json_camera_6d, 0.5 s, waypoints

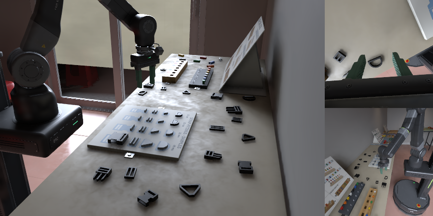R -65 -100 1189, 1 91 41, -71 29 -64, 56. Base. Camera 457, 0 -91 -41
{"arm": {"position": [-0.065, -0.100, 1.189], "rotation": [0.707, 0.281, -0.650, -0.708, 0.292, -0.643], "gripper": 0.056}, "base": [0.000, 0.000, 0.000]}

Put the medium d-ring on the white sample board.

{"arm": {"position": [-0.079, -0.090, 1.230], "rotation": [0.910, 0.165, -0.381, -0.415, 0.375, -0.829], "gripper": 0.056}, "base": [0.000, 0.000, 0.000]}
